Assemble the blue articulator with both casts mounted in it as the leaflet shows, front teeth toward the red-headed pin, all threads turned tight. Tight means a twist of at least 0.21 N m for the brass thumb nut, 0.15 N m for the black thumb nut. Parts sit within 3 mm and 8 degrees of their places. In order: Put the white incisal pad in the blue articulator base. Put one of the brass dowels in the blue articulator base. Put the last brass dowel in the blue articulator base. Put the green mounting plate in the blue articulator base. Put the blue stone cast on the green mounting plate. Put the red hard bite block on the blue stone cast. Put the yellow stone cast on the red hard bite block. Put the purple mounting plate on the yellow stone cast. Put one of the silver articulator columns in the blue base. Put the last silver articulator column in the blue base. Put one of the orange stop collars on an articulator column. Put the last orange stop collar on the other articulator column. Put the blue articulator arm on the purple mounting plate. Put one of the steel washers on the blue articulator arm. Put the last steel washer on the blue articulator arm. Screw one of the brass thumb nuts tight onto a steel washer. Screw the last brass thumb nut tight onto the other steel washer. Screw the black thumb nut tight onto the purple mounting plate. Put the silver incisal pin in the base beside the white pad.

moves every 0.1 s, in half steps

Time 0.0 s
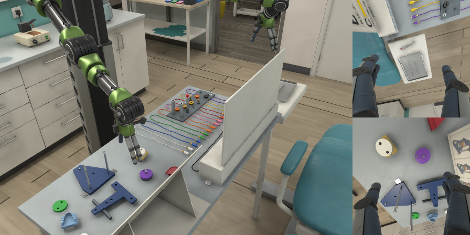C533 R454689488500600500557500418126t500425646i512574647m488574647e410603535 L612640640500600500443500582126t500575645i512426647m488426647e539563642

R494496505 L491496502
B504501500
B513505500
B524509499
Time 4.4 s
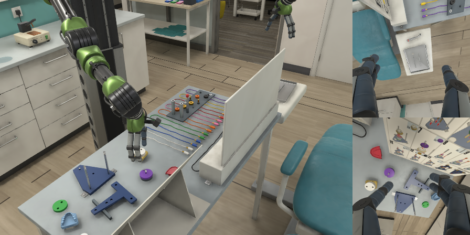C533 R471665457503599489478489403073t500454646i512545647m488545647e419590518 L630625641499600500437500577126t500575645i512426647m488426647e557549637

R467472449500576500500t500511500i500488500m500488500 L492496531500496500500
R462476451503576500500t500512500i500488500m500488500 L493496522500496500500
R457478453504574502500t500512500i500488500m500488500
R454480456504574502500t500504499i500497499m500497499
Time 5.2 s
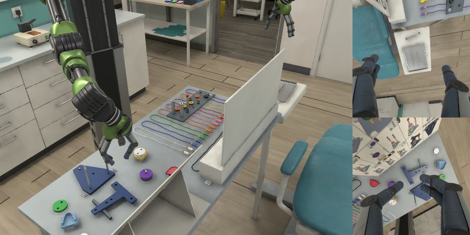C533 R456658440491600497408491462029t500478643i512524645m488524645e408593513 L630625644499600500435499576126t500575645i512426647m488426647e557550639

R443492459504574502500t500507499i500494500m500494500 L491496502
R442494458504574502500t500494502i500504501m500504501
R442496458503576500500t500495501
R439496455500576500500i500504501m500504501
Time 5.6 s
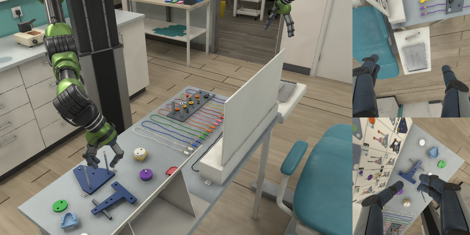C533 R446657432491599505401491508034t500474645i512525646m488525646e402594512 L630625644499600500435499576126t500575645i512426647m488426647e557549640

R438500453499576498500t500497501
R434500449497574497500
R432500445495574497500
R430502444492572497500
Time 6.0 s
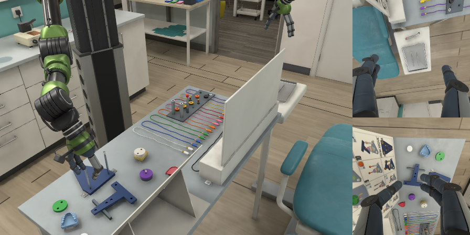C533 R436658424495600507413492548037t500472645i512527647m488527647e397596511 L630625644499600500435499576126t500575645i512426647m488426647e557549640

R433502447490568495500
R438502450489558496500
R449502459489546496500
R461500470490532498500
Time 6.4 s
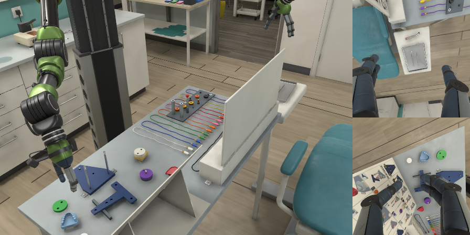C533 R424658413500600502439498579037t500472645i512527647m488527647e392597510 L630625644499600500435499576126t500575645i512426647m488426647e557550640

R476500484
R488498495497508500500
hold
hold
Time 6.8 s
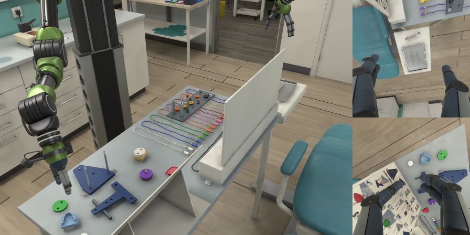C533 R422658412500600500443500583037t500472645i512527647m488527647e391598511 L630625644499600500435499576126t500575645i512426647m488426647e557550640

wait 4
R494498502
R493498504
hold
hold
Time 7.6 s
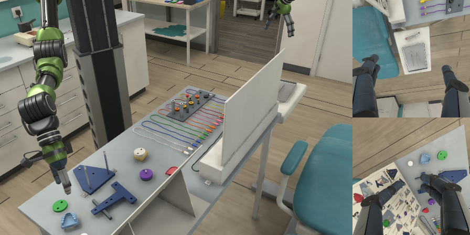C533 R422658412500600500443500582037t500472645i512527647m488527647e391598511 L630625644499600500435499576126t500575645i512426647m488426647e557550640

hold
hold
R497504503 L493502501
R497512503e503506495 L493512501e500520497
R497524503e503520495 L493524501e500530497
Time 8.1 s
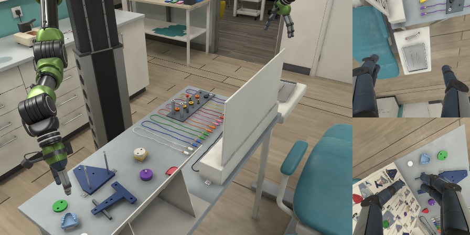C533 R422659412500600500443500582037t500472645i512527647m488527647e391599511 L630626644499600500435499576126t500575645i512426647m488426647e557551640

R498538501e502534493 L493536501e500542497
R497548500e502540493 L494546500e500556497
R497558500e502544493 L494556500e499570498
R496562501e500544494 L493562501e497578497
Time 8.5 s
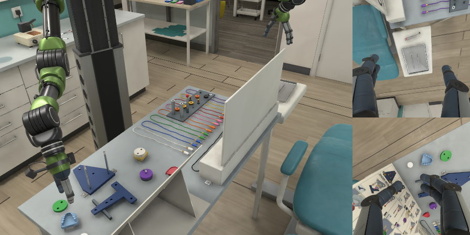C533 R422670412500600500443500582037t500472645i512527647m488527647e391607511 L630636644499600500435499576126t500575645i512426647m488426647e557559639

R497554503e502544496 L493554501e499568498
R497548503e502542496 L494546502e499558498
R497546503e502542496 L494544502e499554498
R497548503e502542496 L491546502e499556498
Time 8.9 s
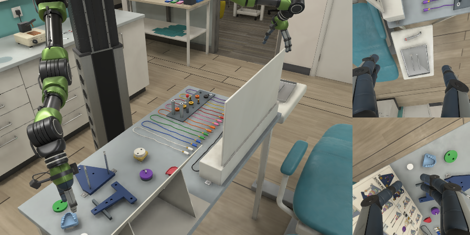C533 R422679412500600500443500582037t500472645i512527647m488527647e391616511 L630646644499600500435500576126t500575645i512426647m488426647e557570640

R497546503e502542496 L493546501e500554497
R497548503e502542496 L493546501e500556497
R496546501e502542496 L493544501e500554497
R496548501e500542494 L493546501e500556497
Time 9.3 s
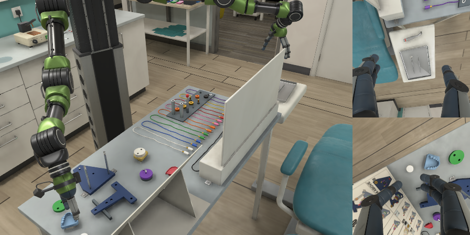C533 R422688412500600500443500582037t500472645i512527647m488527647e391625511 L630655644499600500435499576126t500575645i512426647m488426647e557579640

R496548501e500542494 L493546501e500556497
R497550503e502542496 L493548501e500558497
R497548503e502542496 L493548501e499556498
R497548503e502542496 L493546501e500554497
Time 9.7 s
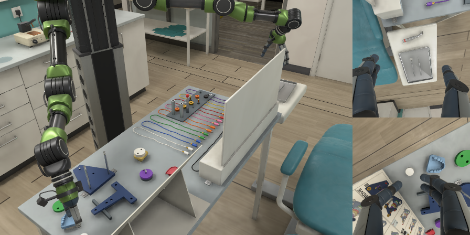C533 R422697412500600500443500582037t500472645i512527647m488527647e391634511 L630664644499600500435499576126t500575645i512426647m488426647e557588640

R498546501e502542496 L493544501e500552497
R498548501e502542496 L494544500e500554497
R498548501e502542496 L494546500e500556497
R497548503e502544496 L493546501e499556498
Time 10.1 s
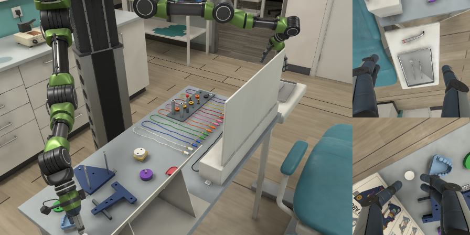C533 R422706412500600500443500582037t500472645i512527647m488527647e391643511 L630673644499600500435499576126t500575645i512426647m488426647e557597639

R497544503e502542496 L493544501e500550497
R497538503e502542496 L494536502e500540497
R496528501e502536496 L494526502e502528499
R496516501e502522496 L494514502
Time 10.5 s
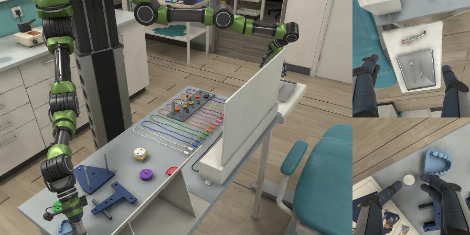C533 R422713412500600500443500582037t500472645i512526647m488527647e391651511 L630680644499600500435499576126t500575645i512426647m488426647e557604639

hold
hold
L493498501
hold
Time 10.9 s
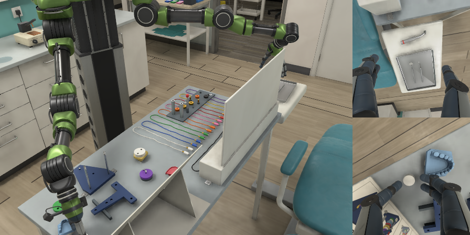C533 R422713412500600500443500582037t500472645i512526647m488527647e391653511 L630680644499600500435499576126t500575645i512426647m488426647e557605640

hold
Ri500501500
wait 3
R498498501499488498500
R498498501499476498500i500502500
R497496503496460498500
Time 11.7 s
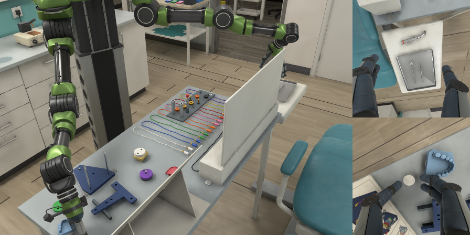C533 R422713412500600500438500579037t500472645i512526647m488527647e391653510 L630680644499600500435499576126t500575645i512426647m488426647e557605639

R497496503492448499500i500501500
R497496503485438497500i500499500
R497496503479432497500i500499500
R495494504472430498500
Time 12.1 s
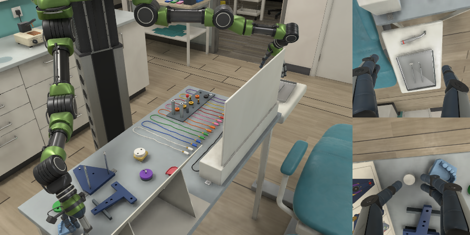C533 R422713412502600492414506551037t500472645i512527647m488527647e388654511 L630680644499600500435499576126t500575645i512426647m488426647e557605639

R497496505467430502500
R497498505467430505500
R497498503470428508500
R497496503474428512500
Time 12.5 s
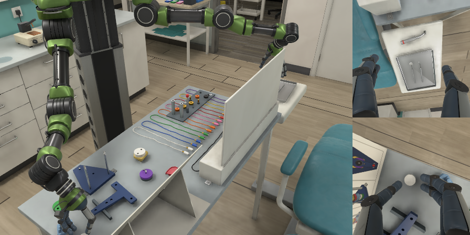C533 R422712412507596474401509507037t500472645i512527647m488526647e385658514 L630680644499600500435499576126t500575645i512426647m488426647e557605640

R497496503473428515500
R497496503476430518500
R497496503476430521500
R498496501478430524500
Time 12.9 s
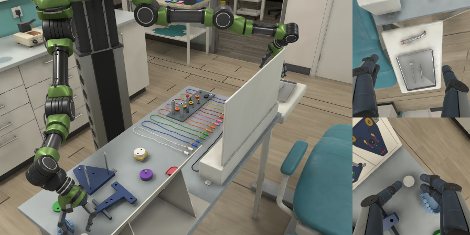C533 R422711412510592462407495463037t500472645i512527647m488526647e385657512 L630680644499600500435499576126t500575645i512426647m488426647e557605639

R500496503478430527500
R500496503480432528500
R497496503481432530500
R497496503485432532500
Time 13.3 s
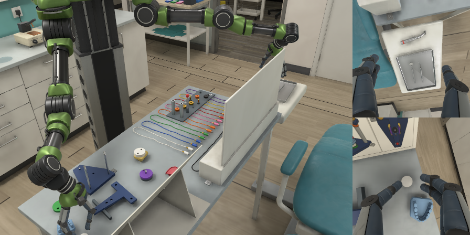C533 R422711412513588455434474430037t500472645i512527647m488526647e387653510 L630680644499600500435499576126t500575645i512426647m488426647e557605639

R497496503485432534500
R498496501486432536500
R500496503486432536500
R498494501488434535500
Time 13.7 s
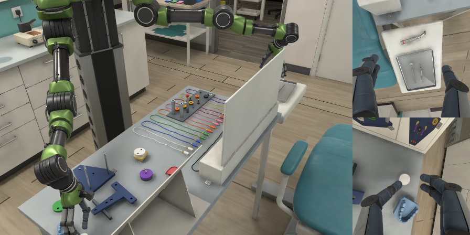C533 R422710412514587452477456413037t500472645i512527647m488526647e391648508 L630680644499600500435499576126t500575645i512426647m488426647e557605639

R500496503489434536500
R498496501489434536500
R498496501489432539500
R500496503489432539500
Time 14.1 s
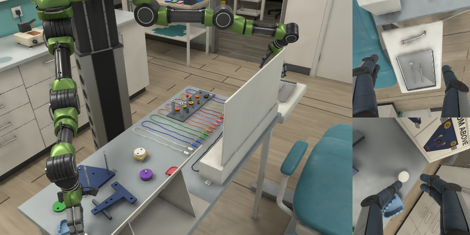C533 R422710412514587452524450417037t500472645i512527647m488526647e395646507 L630680644499600500435499576126t500575645i512426647m488426647e557605639

R498496501490434538500
R500496503490434538500
R497496503490434538500
R498498501492432536500
